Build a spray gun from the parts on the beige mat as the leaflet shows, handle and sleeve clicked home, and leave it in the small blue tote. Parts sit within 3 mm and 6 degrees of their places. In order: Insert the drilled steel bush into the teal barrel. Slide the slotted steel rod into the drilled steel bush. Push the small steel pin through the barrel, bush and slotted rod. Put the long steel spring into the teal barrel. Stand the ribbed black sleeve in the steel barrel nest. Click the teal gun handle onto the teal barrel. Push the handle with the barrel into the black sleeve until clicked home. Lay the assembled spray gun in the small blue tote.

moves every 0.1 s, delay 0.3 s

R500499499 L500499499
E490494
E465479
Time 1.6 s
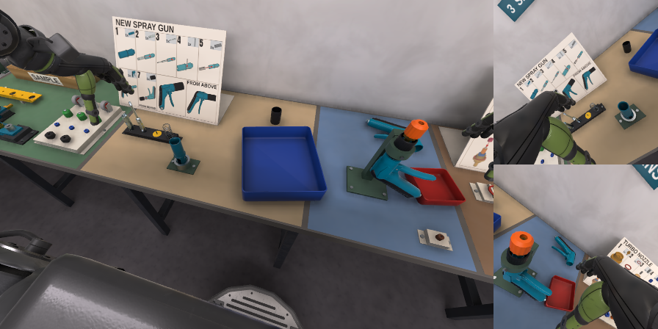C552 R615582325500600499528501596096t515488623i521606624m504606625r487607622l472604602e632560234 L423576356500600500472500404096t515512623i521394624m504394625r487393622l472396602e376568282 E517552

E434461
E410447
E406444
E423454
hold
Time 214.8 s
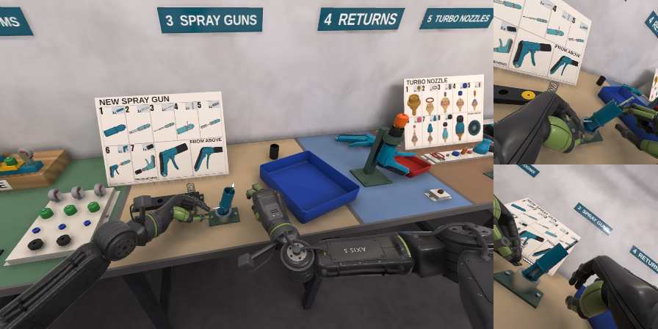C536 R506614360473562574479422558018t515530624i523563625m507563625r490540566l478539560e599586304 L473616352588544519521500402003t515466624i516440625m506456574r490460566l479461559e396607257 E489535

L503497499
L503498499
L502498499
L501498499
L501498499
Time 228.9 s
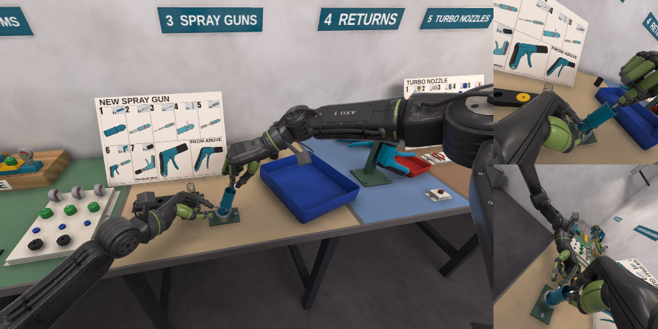C536 R494594357470595502406471479000t515536624i516553626m507543572r491540564l479539558e582532314 L476614352588544519521500402003t515466624i515439626m506456574r490460566l479461559e398607258 E489535

Ri501492497m500500497l500500498
Rt501508497m500500497r499500497l500500498
R500498499499503500500
R501498499497508500500m500500497r500501497l500501498e506501498
R501498499496513501500 Li500499500
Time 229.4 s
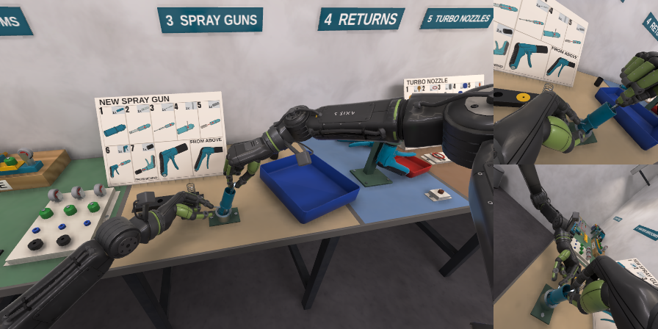C536 R494594357470595502406471479000t515538624i516555626m507543567r490540560l479539555e582532314 L476614352588544519521500402003t515466624i516441626m506456574r490460566l479461559e398607258 E489535

R501499499495515501500
R501499499496514501500m500501498r499501498l500501498
R500498499497510500500 Li499498500
R500499499499505500500
R500499499500502500500m500501499r500502499 Li499498500
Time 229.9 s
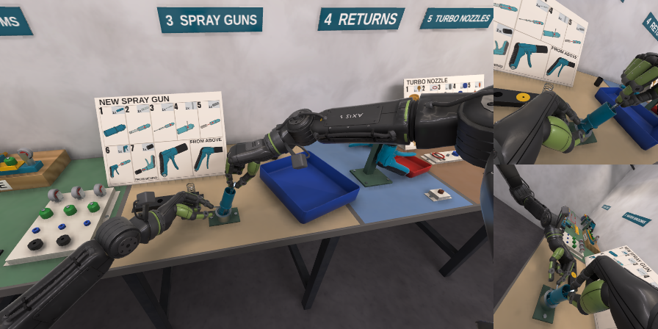C536 R494594357470595502405470502000t515538624i516555626m507544564r490541557l479541552e585530312 L476613352588544519521500402003t515466624i516441625m506456574r490460566l479461559e398607257 E489535

hold
hold
L499499499i500501500
hold
L498500498
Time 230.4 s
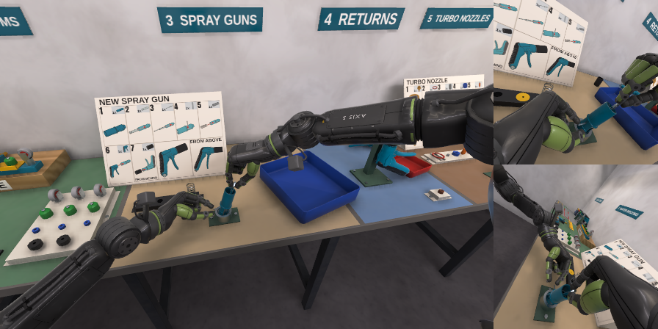C536 R494594357470595502405470507000t515538624i516555626m507545563r490543556l478541551e585528312 L476614352588544519521500402003t515466624i515439625m506456574r490460566l479461559e398607258 E489535

L497502498
L498503496
L500503495
hold
L502500498
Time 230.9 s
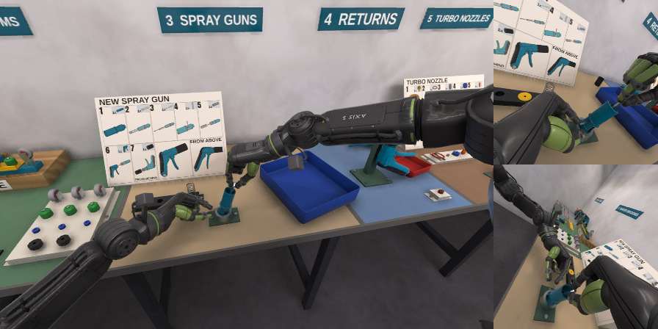C536 R494594357470595502405470507000t515538624i516555626m507545563r490543556l478541551e585529312 L475615351588544519521500402003t515466624i516440625m506456574r490460566l479461559e397607256 E489535

L503500499
Rt503508498 L503499500
hold
L502499500
Li500499500
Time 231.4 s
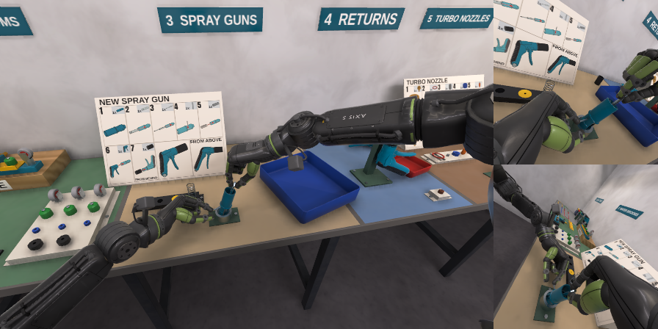C536 R494594357470595502405470507000t515538624i516555626m507545563r490543556l478541551e585529312 L476615351588544519521500402003t515466624i516440625m506456574r490460566l479461559e398608256 E489535

hold
hold
R501499499499503500500
R501499499497508500500 Li500497501
R500498499496513501500
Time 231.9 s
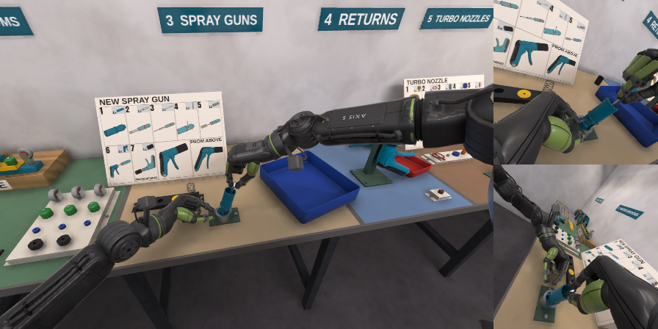C536 R494594357470595502405470507000t516538624i516555626m507545563r490543556l478541551e586528312 L476615351588544519521500402002t515466624i516441625m506456574r490460566l479461559e398608256 E489535

R500498499495515501500 Li499497501
R501499499496513500500
R501499499497510500500 Li500501500
R500499499499506500500
hold
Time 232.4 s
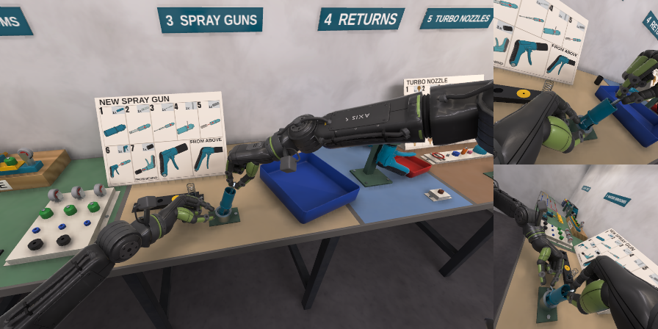C536 R494594357470596501409471529000t516538624i516555626m507545563r490543556l478541551e585523309 L477615351588544519521500402004t515466624i515438626m506456574r490460566l479461559e398608257 E489535

R500499499500500500500
hold
hold
L499498499
L498499500
L498499501
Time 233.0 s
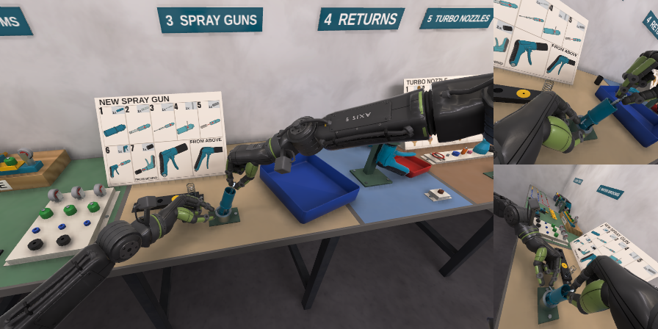C536 R494594357470596502410472534000t516538624i516555626m507545563r490543556l478541551e585522309 L477615351588544519521500402003t515466624i516440626m506456574r490460566l479461559e398608257 E489535

L498499501
hold
hold
Rt500508498i501491497
hold
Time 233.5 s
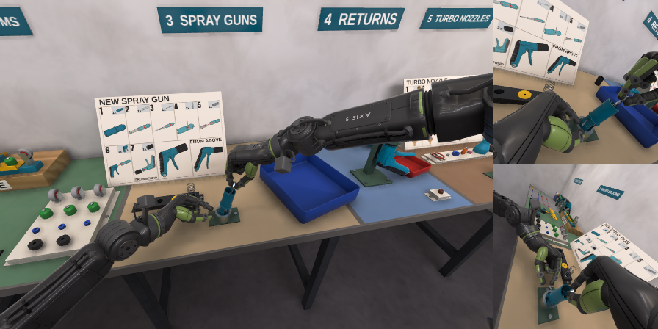C536 R494594357470596502410472534000t516538624i516555626m507545563r490543556l478541551e585522309 L476615352588544519521500402003t515466624i516440626m506456574r490460566l479461559e397608257 E489535

Lt500497501i501506500
hold
Lt500496500i501506499
Lt499494499i500506499
Lt500494500
hold
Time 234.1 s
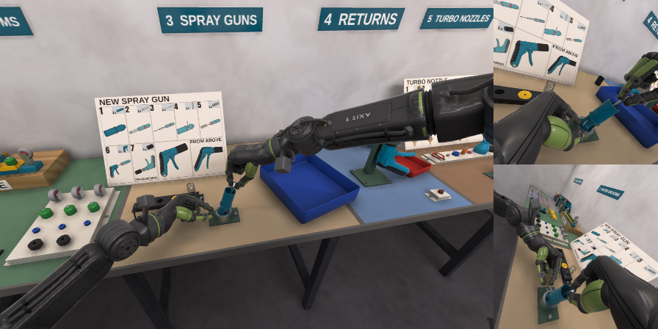C536 R494594357470596502410472534000t515538624i516555626m507545563r490543556l478541551e585522309 L476615352588544519521500402000t515464625i517445626m506456574r490460566l479461559e397608257 E489535

Lt500499500
Lt501495498i501506498m500500498r500500498l500499499
Lm500500497r500500497l500500498
Lm500500497l501500497
L501499499m500500497r500500497l501500497
L502499500m500500497r500499498
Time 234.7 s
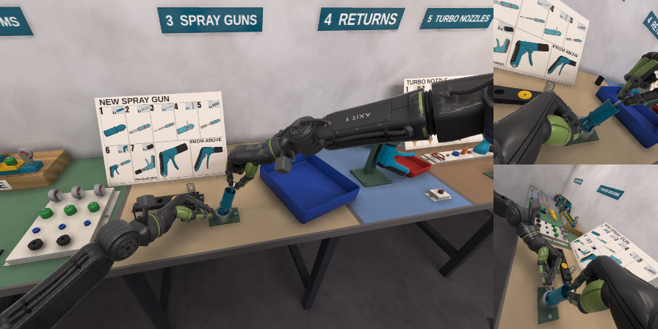C536 R494594357470596502410472534000t515538624i516555626m507545563r490543556l478541551e585522309 L476615352588544519521500402000t515460625i517448625m506456573r490460565l479461559e397608257 E489535

L503499501r500499498l500499499
L503498501l500499499
hold
hold
hold
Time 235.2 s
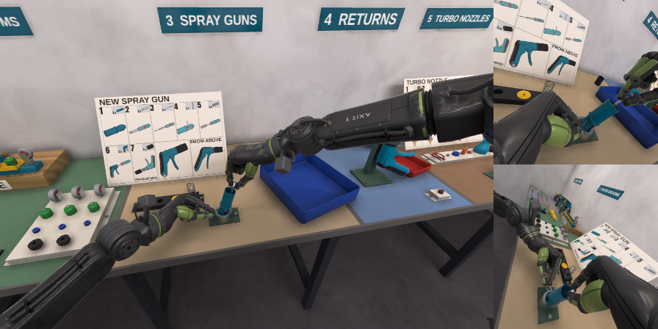C536 R494594357470596502410472534000t515538624i516555626m507545563r490543556l478541551e585522309 L476615352588544519521500402000t515460624i517448625m506456569r490459561l479460555e398608257 E489535

Li501504499
L501499499t500496499
L502500499t500496498
L503500499
hold
L502499500
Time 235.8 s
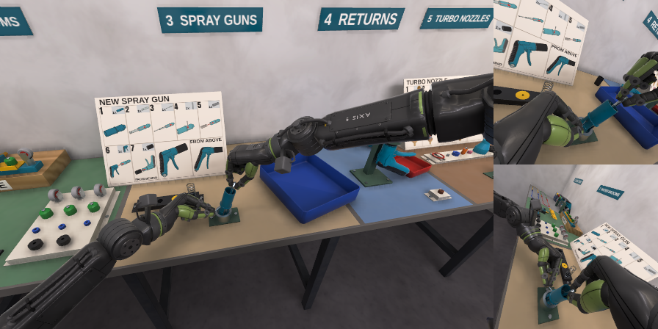C536 R494594357470596502410472534000t515538624i516555626m507545563r490543556l478541551e585522309 L477615352588544519521500402000t515460625i517448626m506456569r490459561l479460555e399608257 E489535

Rt502508497 Lt500496499
hold
R501498499
hold
hold
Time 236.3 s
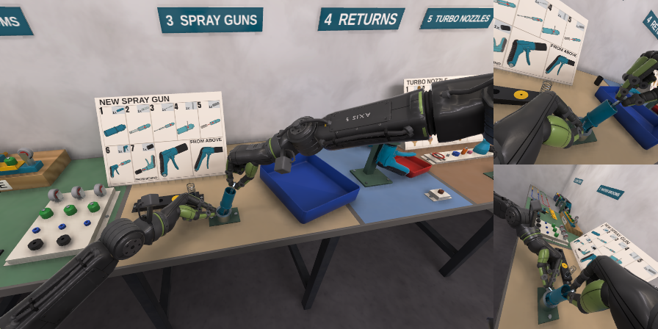C536 R494594357470596502410472534000t515538624i516555626m507545563r490543556l478541551e585522309 L478615352588544519521500402000t515460624i517449626m506456569r490459561l479460555e399608258 E489535

hold
R500499499501497500500 L500499500
R500499499502493500500 L500498501
R500499499503492500500 L500498502
R500499499503491500500 L499499501
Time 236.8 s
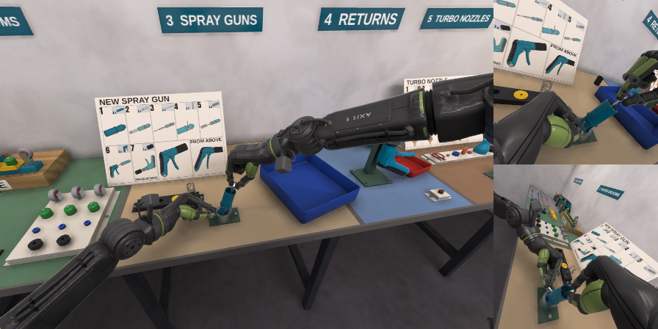C536 R494594357470596502410471532000t516538624i516555626m507545563r490543556l478541551e585522309 L478615352588544519521500402000t515460624i517449626m506456569r490459561l479460555e399608258 E489535

R501499499503491500500 L499499500
R501499499503492500500 L499499501
R501499499502492499500 L499498501e498495503
R500499499502492499500 L499499501t501497499
R499499499503492500500 L498499501i500504499
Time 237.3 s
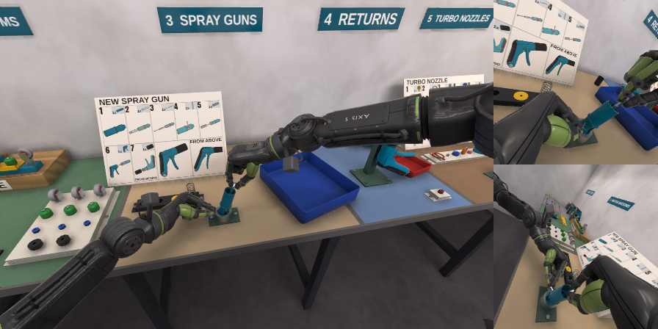C536 R494594357470595502406470516000t516538624i516555626m507545563r490543556l478541551e586527311 L477615353588544519521500402000t514459624i517450625m506456569r490459561l479460555e399608259 E489535

R500499499503492500500
R501498499503492500500 L499499500t502496499i501505498
R500498499502491500500 L500499501
R500499499502492499500 L500499501i501503499
R500499499503492499500 L500498501t501496499i500499500m500500501r500500501l500500501
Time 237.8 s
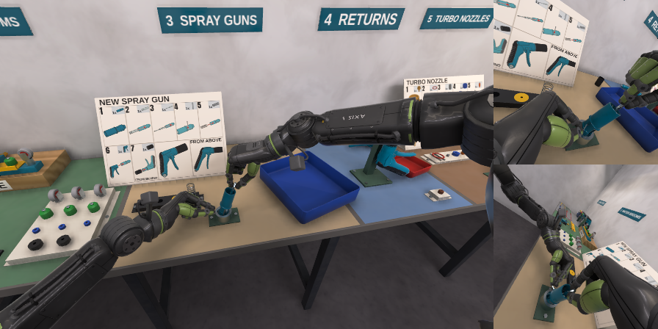C536 R494594356470595502405470500000t516538624i516555626m507545563r490543556l478541551e585530312 L476616354588544519521500402000t514460624i517450625m506456569r490459561l479460555e398607259 E489535

R500499499503492500500 L499498501m500500502r500500502l500501502
R500499499502492500500 Lt501496499m500500503r500500502
L500499500r500500502l501501502
R500499499501498500500 Lm500500502
R500499498 Lt501497499i500499500r500500501
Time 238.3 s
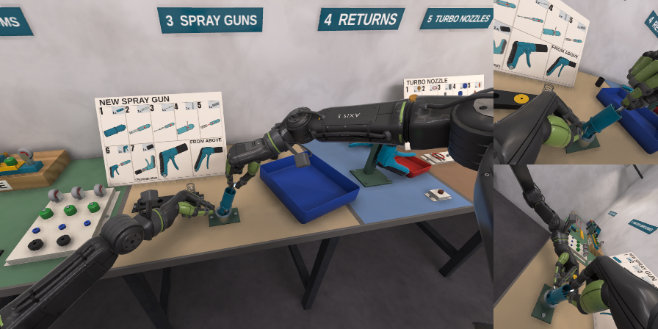C536 R494595357470595502406471484000t516538624i516555626m507545563r490543556l478541551e583533314 L476615355588544519521500402000t514461624i518451625m506456570r490459563l478461557e398606260 E489535

Lr500500501
hold
L499499499t501496499
L498499499
Rt500508498 L497499498
L497499498
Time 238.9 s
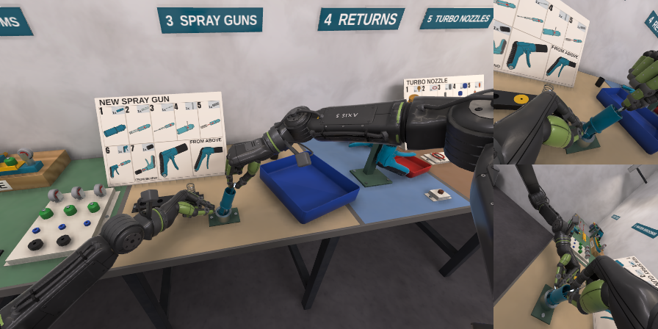C536 R494595356470595502406471482000t516538624i516555626m507545563r490543556l478541551e583533314 L476615355588544519521500402000t514461624i518451625m506456572r490460564l479461558e398606260 E489535

L498499498
L499499499t501497499
hold
hold
Lt501496499r500500499
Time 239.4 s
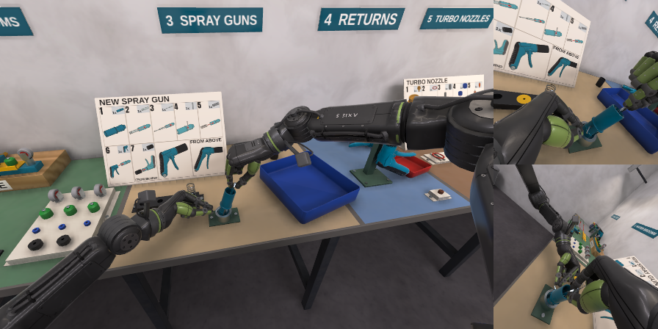C536 R494595356470595502406471482000t516538624i516555626m507545563r490543556l478541551e583533314 L475615355588544519521500402000t514461624i518451625m506456572r490460565l479461558e398606259 E489535

Lt501497499i500498500
Lt501502499i500493501m500500501r500500501l500500501
Lt501507499i499488501m500500502r500500502
Lt501508500i499487501l500500502
Lt500506500i498491499l500500501
Lt500502501
Rt499508497 Li499499500
Lt500499500
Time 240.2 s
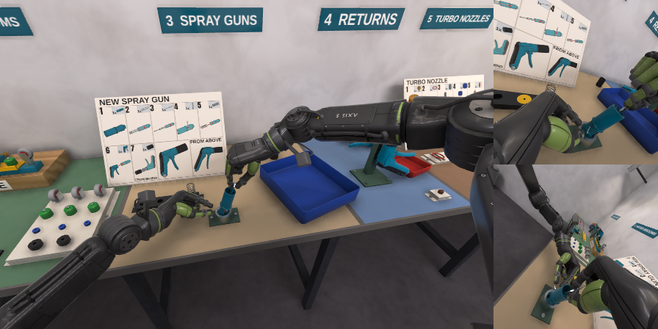C536 R494595356470595502406471482000t516538624i516555626m507545563r490543556l478541551e583533314 L475615355588544519521500402005t515468624i517440626m506456574r490460566l479461559e397606259 E489535

hold
Lt500499500
Lt500499500
L500499498500499500500
L501499497500497500500
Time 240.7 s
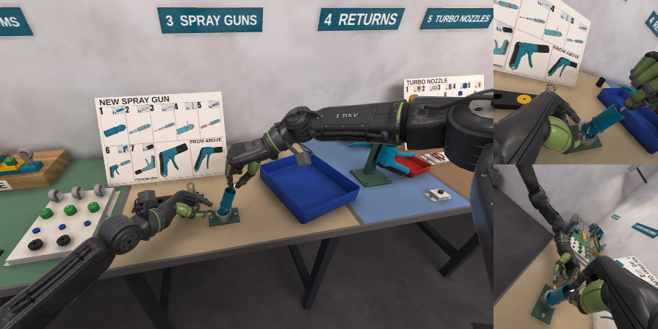C536 R494595356470595502406471482000t515538624i516555626m507545563r490543556l478541551e583533314 L475616355588544519521500402006t514468624i516438626m506456574r490460566l478461560e397606259 E489535

L503499496500494500500
L504499494500490500500
L504499493500486499500
L504500492500484499500
L504500492500484500500
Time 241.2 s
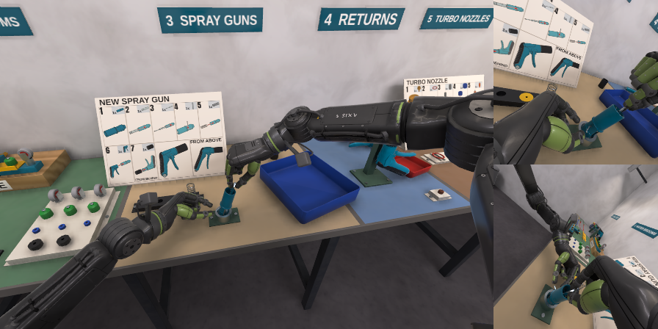C536 R494595356470595502406471482000t515538624i516555626m507545563r490543556l478541551e583533314 L476615354586544526529500404005t514468624i516438626m506456574r490460566l478461560e401611256 E489535

L504499493500485500500
L504499496500488500500
L505499500500492500500
L505499502
L505499504
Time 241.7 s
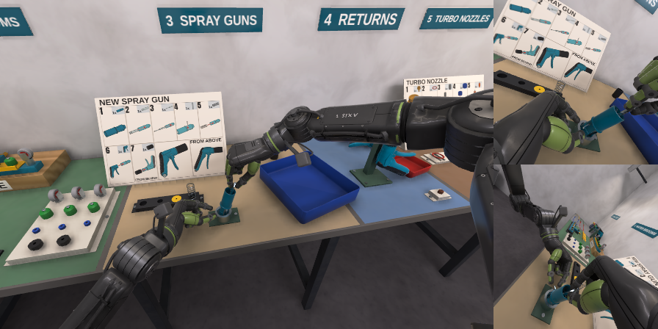C536 R494595356470595502406471482000t515538624i516555626m507545563r490543556l478541551e583533314 L477615352576544548553500415005t514468624i516438626m506456574r490460566l478461560e416624250 E489535

L504499504
L503499502t501499500
hold
hold
L500499500
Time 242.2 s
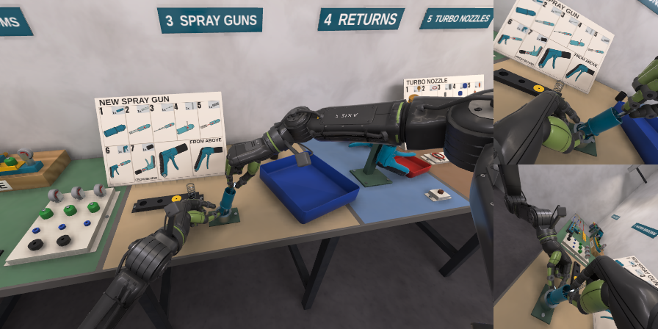C536 R494595357470595502406471482000t515538624i516555626m507545563r490543556l478541551e583533314 L480615354575544550556500417005t515467624i516438626m506456574r490460566l478461560e420626251 E489535

hold
L500499499
hold
L499499499
L499499501
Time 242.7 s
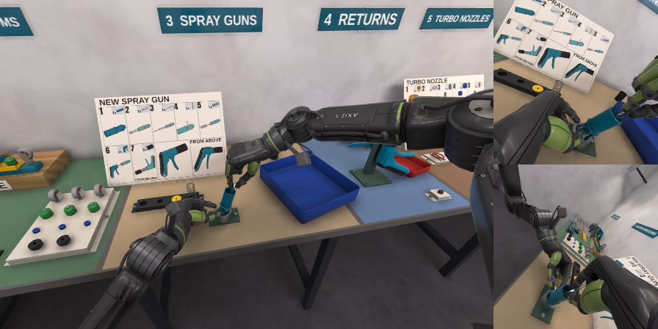C536 R494595357470595502406471482000t515538624i516555626m507545563r490543556l478541551e583533314 L480615354575544550556500417005t515467624i516438626m506456574r490460566l478461560e420626252 E489535

L498499502500501500500
L498499502500504500500
L498498503501509500500
L497498504501512500500
L496498504500512500500t500498500
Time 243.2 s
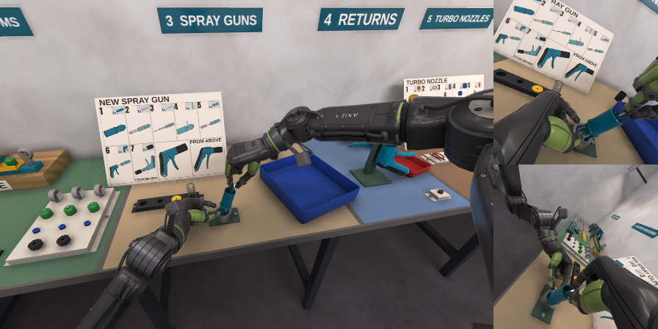C536 R494595357470595502406471482000t515538624i516555626m507545563r490543556l478541551e583533314 L479616355576544548554499416005t515468624i516438626m506456574r490460566l478461560e418624252 E489535

L497498503500512500500e473477512
L497498504500513500500
L497499505500513501500t500495499
L498498505500513501500
L497498503500510500500t499493499
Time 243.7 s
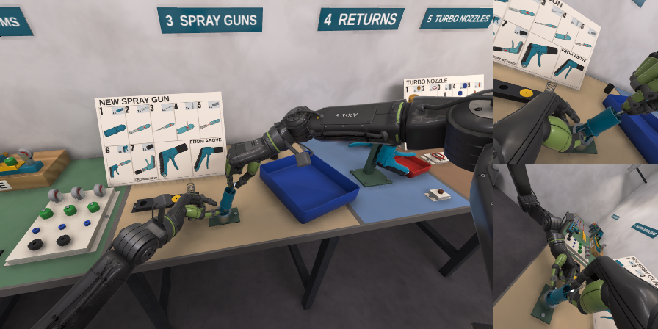C536 R494594357470595502406471482000t515538624i516555626m507545563r490543556l478541551e583533314 L479615356585544530534500406008t515470625i516438626m506456574r490460566l478461560e405614258 E489536

L495498500t499492498
Rt501507498i502490496 L494499497t499490498
L494498495t500496499
L494498495t501502500
L495498497
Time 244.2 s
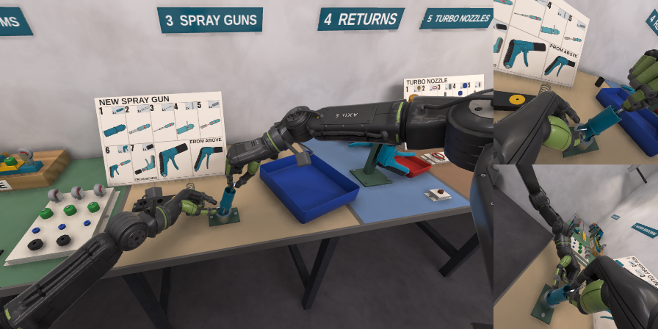C536 R494594357470595502406471482000t515538624i516555626m507545563r490543556l478541551e583533314 L477615357588544519521499402002t514464624i516438626m506456574r490460566l478461560e399606261 E489535

Lt500503501
hold
hold
L500499499
hold
hold
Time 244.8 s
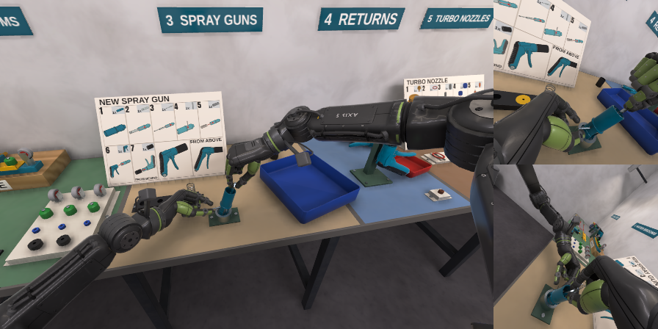C536 R494594356470595502406471482000t516537624i517554625m507545563r490543556l478541551e583533314 L475615356588544519521499402004t515467625i516438626m506456574r490460566l478461560e397605260 E489535

L499499498
L497499498
L496499498
L496500497
L498501494
L499501492
L500501492
L500502493
